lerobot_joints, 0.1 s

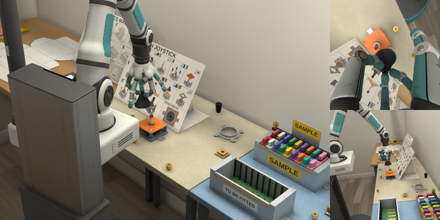R joints -17 21 123 1 36 -64, 476 129 974, 0 1 -100, 17 99 1, 20, tips 0 -17 132, 89 -29 145, 11 15 132, -10 15 133, -92 -30 144. Torso joints 746. Base. Camera -980 -1042 2034, 69 50 -52, 59 -81 0
{"j1.pos": -16.9, "j2.pos": 20.8, "j3.pos": 122.9, "j4.pos": 0.6, "j5.pos": 35.9, "j6.pos": -64.0, "grip.pos": 12, "thumb_x.pos": 0.0, "thumb_y.pos": -17.2, "thumb_z.pos": 132.3, "index_x.pos": 89.2, "index_y.pos": -29.2, "index_z.pos": 144.9, "middle_x.pos": 11.0, "middle_y.pos": 14.6, "middle_z.pos": 132.4, "ring_x.pos": -10.5, "ring_y.pos": 14.5, "ring_z.pos": 132.9, "little_x.pos": -92.4, "little_y.pos": -29.9, "little_z.pos": 144.0, "t1.pos": 746.0, "forward.pos": 0.0, "left.pos": 0.0, "turn_left.pos": 0.0}

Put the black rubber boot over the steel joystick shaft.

{"j1.pos": -13.0, "j2.pos": 21.2, "j3.pos": 123.6, "j4.pos": -0.1, "j5.pos": 35.0, "j6.pos": -67.1, "grip.pos": 3, "thumb_x.pos": 0.0, "thumb_y.pos": -14.0, "thumb_z.pos": 129.6, "index_x.pos": 89.8, "index_y.pos": -29.6, "index_z.pos": 145.0, "middle_x.pos": 8.2, "middle_y.pos": 12.2, "middle_z.pos": 129.5, "ring_x.pos": -8.2, "ring_y.pos": 11.0, "ring_z.pos": 130.0, "little_x.pos": -90.4, "little_y.pos": -29.9, "little_z.pos": 145.0, "t1.pos": 745.9, "forward.pos": 0.0, "left.pos": 0.1, "turn_left.pos": 0.0}
